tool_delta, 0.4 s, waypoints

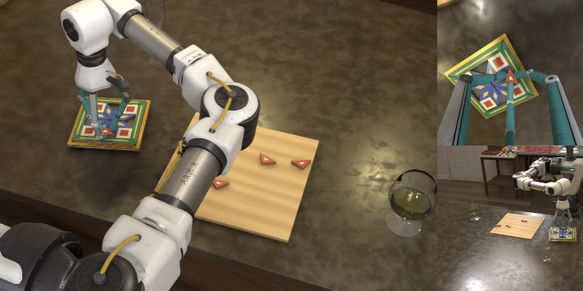R -256 963 985, 0 100 0, -91 0 -42, 16, tips 0 -14 199, 13 8 199, -12 7 199. Base. Camera 1820, 0 72 70, 100 0 0

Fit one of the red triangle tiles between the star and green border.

R500500499500500501502t500499500i501501500m499501500 B500500500
